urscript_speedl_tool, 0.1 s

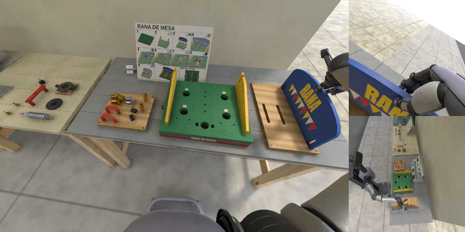R 601 399 412, 5 93 37, 99 0 -14, 7, tips 12 28 105, 20 48 106, 5 48 106, -9 34 50. Base. Camera 527, 0 82 58, 100 0 0

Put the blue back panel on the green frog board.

speedl(in_tool([0.093, -0.114, -0.154, 0.14, 0.00, -0.34]), a=5)
rq_move(255)
set_thumb([0.000, 0.000, 0.000])
set_index([0.000, 0.000, 0.000])
set_middle([0.000, 0.000, 0.000])
set_ring([0.000, 0.000, 0.000])
set_base([0.000, 0.000, 0.00])
